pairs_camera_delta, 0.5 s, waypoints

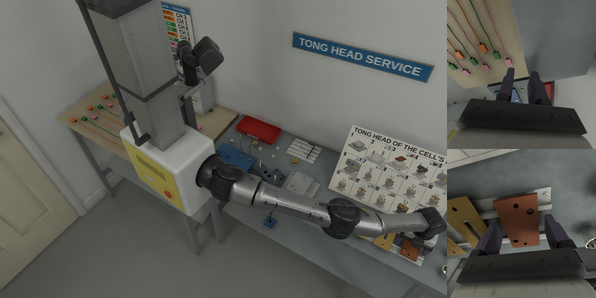R 704 356 1206, 8 67 74, 82 38 -43, 78. L -169 -350 1657, 9 67 74, 87 -42 28, 28. Base. Camera 1215, -8 -67 -74

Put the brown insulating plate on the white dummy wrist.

R: position x=+0 y=+0 z=+0 rotation rx=+0.0 ry=+0.2 rz=-0.2 grip=-39 | L: position x=+0 y=+0 z=+0
